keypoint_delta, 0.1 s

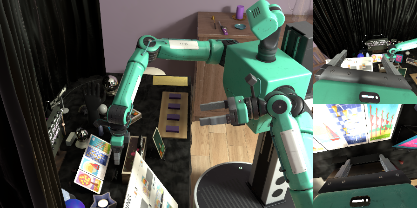R -157 1063 1123, -4 100 1, 9 -1 100, 88. L 141 642 847, -97 22 7, 13 28 95, 110. Base. Camera 1857, 0 58 81, 100 0 0

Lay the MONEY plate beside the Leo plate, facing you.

R500515499499500506499500497 L500500500500500499500500499 B500500500
